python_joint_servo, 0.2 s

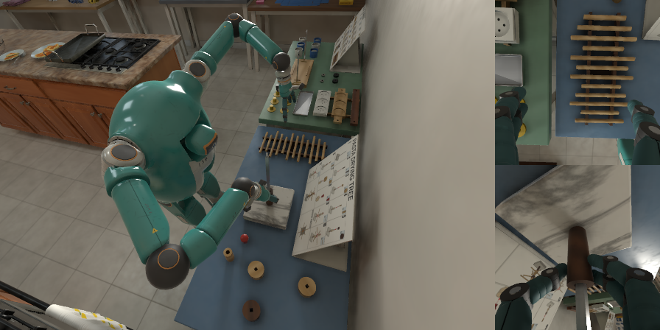R joints 76 58 -81 122 65 -45 -71, 400 -37 109, 19 51 -84, -93 38 1, 23, tips 0 -20 145, 12 20 146, -12 21 146. L joints 69 103 -68 122 -88 67 -52, 386 399 192, 17 0 -99, -1 -100 0, 126, tips 0 75 145, 12 -74 147, -12 -74 147. Torso joints 477. Base. Camera 549 -512 902, -27 58 -77, 95 31 -10
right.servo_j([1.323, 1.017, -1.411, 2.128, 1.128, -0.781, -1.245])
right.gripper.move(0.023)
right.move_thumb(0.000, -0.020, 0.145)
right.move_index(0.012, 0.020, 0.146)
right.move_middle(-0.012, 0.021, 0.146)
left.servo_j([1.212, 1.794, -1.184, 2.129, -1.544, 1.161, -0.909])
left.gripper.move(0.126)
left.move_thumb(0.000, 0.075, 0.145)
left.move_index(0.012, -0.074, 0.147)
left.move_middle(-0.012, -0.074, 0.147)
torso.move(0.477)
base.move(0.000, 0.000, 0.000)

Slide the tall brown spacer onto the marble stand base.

right.servo_j([1.323, 1.017, -1.412, 2.125, 1.129, -0.782, -1.246])
right.gripper.move(0.009)
right.move_thumb(0.000, -0.017, 0.144)
right.move_index(0.012, 0.018, 0.145)
right.move_middle(-0.012, 0.018, 0.145)
left.servo_j([1.213, 1.793, -1.183, 2.128, -1.544, 1.162, -0.908])
